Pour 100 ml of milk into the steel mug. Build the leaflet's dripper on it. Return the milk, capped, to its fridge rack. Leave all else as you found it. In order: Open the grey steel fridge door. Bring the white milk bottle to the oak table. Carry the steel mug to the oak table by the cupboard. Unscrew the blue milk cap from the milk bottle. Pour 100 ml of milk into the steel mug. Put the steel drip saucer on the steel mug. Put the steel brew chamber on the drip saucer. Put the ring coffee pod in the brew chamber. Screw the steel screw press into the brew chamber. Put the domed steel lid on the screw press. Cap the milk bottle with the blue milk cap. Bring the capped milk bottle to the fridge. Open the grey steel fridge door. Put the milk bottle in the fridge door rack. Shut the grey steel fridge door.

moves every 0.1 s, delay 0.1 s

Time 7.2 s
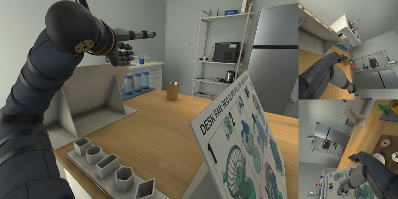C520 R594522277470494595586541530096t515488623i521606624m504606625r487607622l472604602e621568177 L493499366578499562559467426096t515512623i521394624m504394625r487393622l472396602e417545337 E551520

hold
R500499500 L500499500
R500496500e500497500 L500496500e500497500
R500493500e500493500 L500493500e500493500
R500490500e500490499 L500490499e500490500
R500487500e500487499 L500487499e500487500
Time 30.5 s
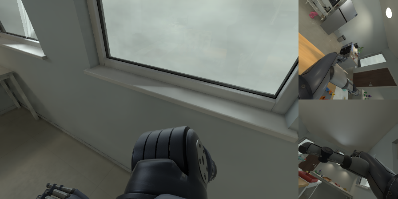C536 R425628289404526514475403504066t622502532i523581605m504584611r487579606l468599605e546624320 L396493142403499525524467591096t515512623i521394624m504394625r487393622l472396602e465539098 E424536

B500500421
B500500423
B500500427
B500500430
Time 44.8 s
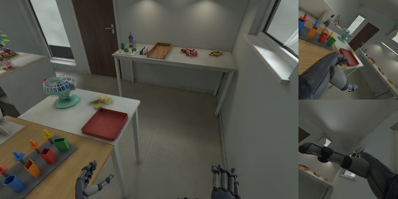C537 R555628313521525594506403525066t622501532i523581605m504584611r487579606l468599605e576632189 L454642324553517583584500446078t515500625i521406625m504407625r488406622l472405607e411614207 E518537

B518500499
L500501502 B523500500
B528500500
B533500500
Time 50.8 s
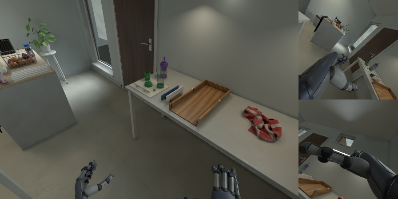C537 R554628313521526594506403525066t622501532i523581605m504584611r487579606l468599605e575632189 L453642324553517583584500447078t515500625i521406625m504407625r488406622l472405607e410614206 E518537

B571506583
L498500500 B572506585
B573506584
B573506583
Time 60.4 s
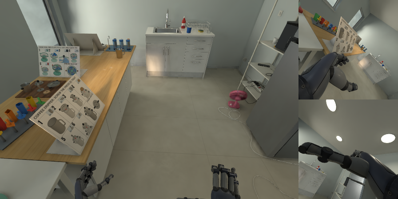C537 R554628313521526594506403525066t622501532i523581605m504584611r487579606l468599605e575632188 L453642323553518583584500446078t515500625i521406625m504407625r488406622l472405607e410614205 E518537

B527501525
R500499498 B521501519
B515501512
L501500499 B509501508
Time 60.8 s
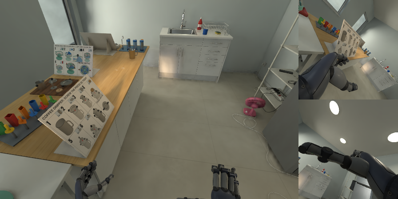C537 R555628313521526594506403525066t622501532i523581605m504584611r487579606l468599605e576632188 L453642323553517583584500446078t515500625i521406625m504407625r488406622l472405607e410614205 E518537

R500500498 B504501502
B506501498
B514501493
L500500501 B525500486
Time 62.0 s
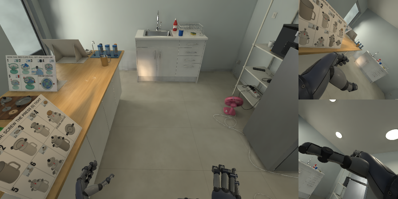C537 R555628313521526594506403525066t622501532i523581605m504584611r487579606l468599605e576632188 L454642324553517583584500446078t515500625i521406625m504407625r488406622l472405607e411614206 E518537

R501500500 B571496459
B569496461
B566496463
B563496466
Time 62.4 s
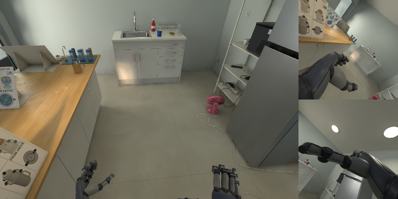C537 R555628313521526594506403525066t622501532i523581605m504584611r487579606l468599605e576632188 L454642324553517583584500446078t515500625i521406625m504407625r488406622l472405607e411614206 E518537

B558497471
B551497476
B543498479
L499499497 B535498484
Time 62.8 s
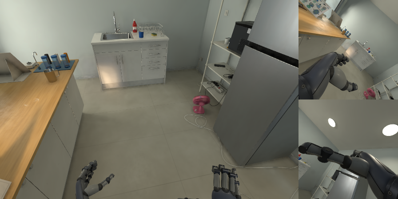C537 R555628313521526594506403525066t622501532i523581605m504584611r487579606l468599605e576632187 L454642324553518583584500447078t515500625i521406625m504407625r488406622l472405607e410614205 E518537

B526498489
R498499498 B517498493
L499499498
hold
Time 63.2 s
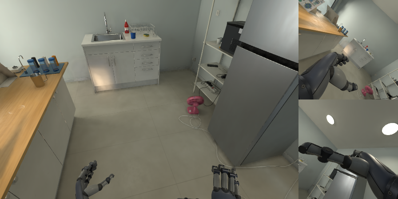C537 R554628313521526594506403525066t622501532i523581605m504584611r487579606l468599605e575632187 L454642323553518583585500447078t515500625i521406625m504407625r488406622l472405607e410614205 E518537

hold
R500499498
hold
hold
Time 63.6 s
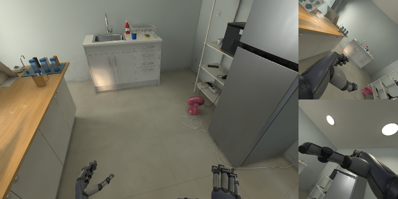C537 R555628313521526594506403525066t622501532i523581605m504584611r487579606l468599605e576632189 L454642324553517583584500447078t515500625i521406625m504407625r488406622l472405607e411614206 E518537

hold
hold
hold
hold
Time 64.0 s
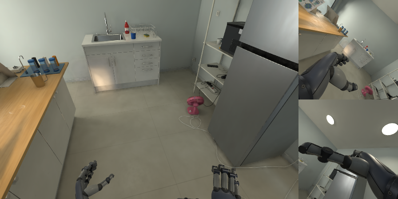C537 R555628313521526594506403525066t622501532i523581605m504584611r487579606l468599605e576632189 L454642324553517583584500447078t515500625i521406625m504407625r488406622l472405607e411614206 E518537

B500500500 E499500
E485500
E460500
E436500
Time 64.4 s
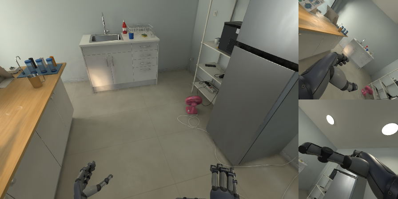C537 R550628316516526595504403525066t622501532i523581605m504584611r487579606l468599605e578632193 L449642321548517586587500451078t515500625i521406625m504407625r488406622l472405607e412614201 E515537

E430500
E447500
hold
hold
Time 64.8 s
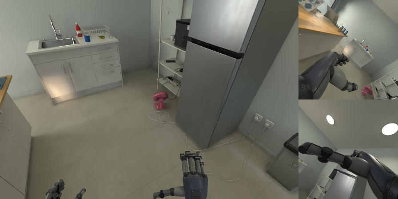C537 R528628325492526596498403526066t622501532i523581605m504584611r487579606l468599605e585632213 L428642306526517595597500474078t515500625i521406625m504407625r488406622l472405607e422614180 E501537

hold
hold
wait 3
B502500501
B507500504
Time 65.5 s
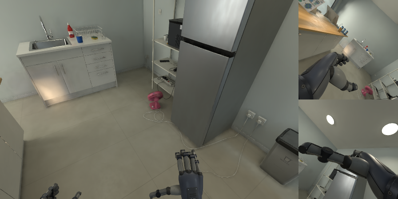C537 R526628326491526596498403526066t622501532i523581605m504584611r487579606l468599605e585632214 L427642305524517595597500475078t515500625i521406625m504407625r488406622l472405607e422614180 E500537

B512500510
B518500516
B524501522
B529501527
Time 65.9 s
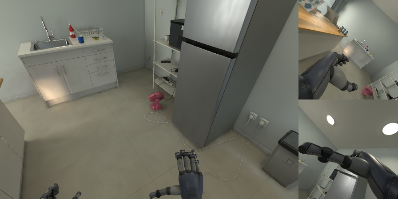C537 R526628326491525596498403525066t622501532i523581605m504584611r487579606l468599605e585632216 L427642305524517595597500475078t515500625i521406625m504407625r488406622l472405607e423614181 E500537

B534501531
R499500501 L499500500 B539502534
B545502538
B549503540
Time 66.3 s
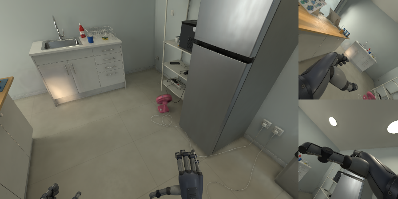C537 R526628326491525596498403525066t622501532i523581605m504584611r487579606l468599605e585632218 L427642305524517595597500475078t515500625i521406625m504407625r488406622l472405607e423614181 E500537

B553503541
B557504543
B561504544
B564504545
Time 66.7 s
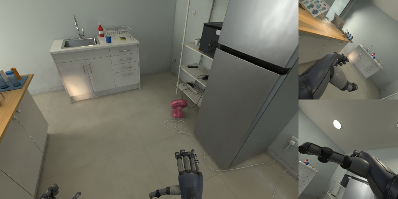C537 R526628326491525596498403525066t622501532i523581605m504584611r487579606l468599605e585632214 L427642305524517595597500475078t515500625i521406625m504407625r488406622l472405607e422614179 E500537

B567504545
B569505547
B571505548
B573505547
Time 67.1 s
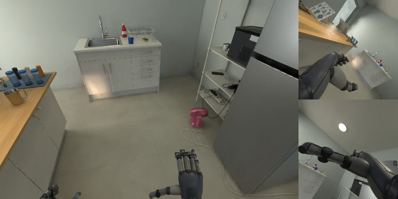C537 R526628326491526596498403526066t622501532i523581605m504584611r487579606l468599605e585632219 L427642305524517595597500475078t515500625i521406625m504407625r488406622l472405607e423614182 E500537

B574504546
B575504547
B575504549
B575505550
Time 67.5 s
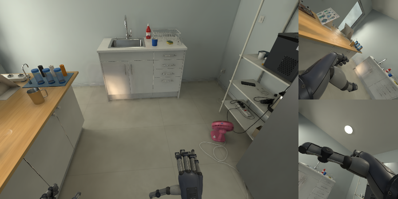C537 R526628326491526596498403526066t622501532i523581605m504584611r487579606l468599605e585632219 L427642305524517595597500475078t515500625i521406625m504407625r488406622l472405607e423614182 E500537

B574505549
B574504547
B572504546
B570504546
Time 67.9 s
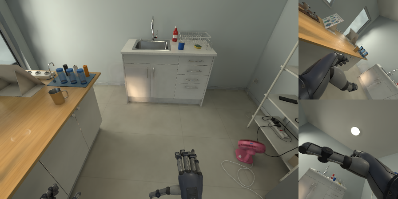C537 R526628326491526596498403526066t622501532i523581605m504584611r487579606l468599605e585632219 L427642305524517595597500475078t515500625i521406625m504407625r488406622l472405607e423614181 E500537

B568504544
B565503541
B562503539
B559503537
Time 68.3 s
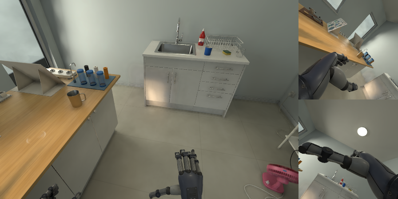C537 R526628326491526596498403526066t622501532i523581605m504584611r487579606l468599605e585632218 L427642304524517595597500475078t515500625i521406625m504407625r488406622l472405607e423614181 E500537

B555502535
B551502531
L500500499 B547502528
B542501525
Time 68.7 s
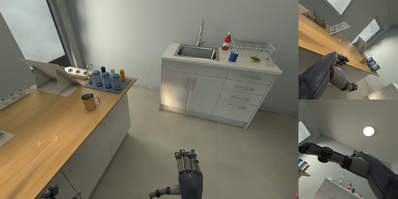C537 R526628326491526596498403526066t622501532i523581605m504584611r487579606l468599605e585632217 L427642304524517595597500475078t515500625i521406625m504407625r488406622l472405607e423614180 E500537

B537501520
B532501518
R501500498 L500499499 B527500515
B521500510
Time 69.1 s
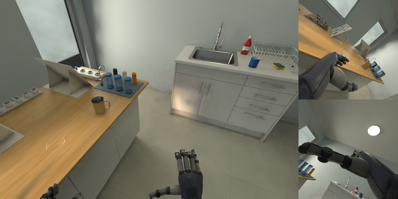C537 R526628326491526596498403526066t622501532i523581605m504584611r487579606l468599605e585632215 L427642304524517595597500475078t515500625i521406625m504407625r488406622l472405607e422614180 E500537

B516500508
B510500506
hold
B502500500
